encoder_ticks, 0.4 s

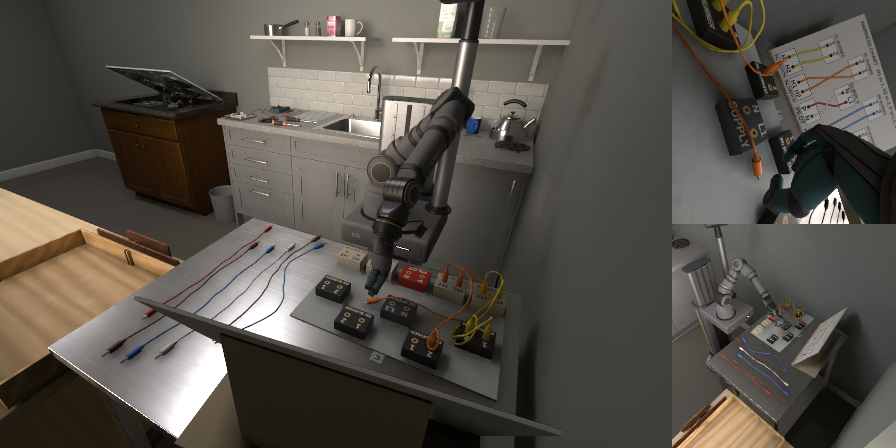R joints -91 39 -78 119 -122 -21 136, 488 132 151, 9 -29 -95, 95 30 0, 11, tips 15 22 90, 14 56 91, 6 36 62. Torso joints 547. Base. Camera 1021 322 621, -78 -40 -49, -47 88 1
1018,2494,1159,3406,655,1812,3592,11,15,22,90,14,56,91,6,36,62,547,0,0,2048

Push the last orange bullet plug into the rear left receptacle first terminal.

1031,2638,1183,3376,695,1782,3746,10,15,24,90,14,54,91,6,36,62,547,0,0,2048
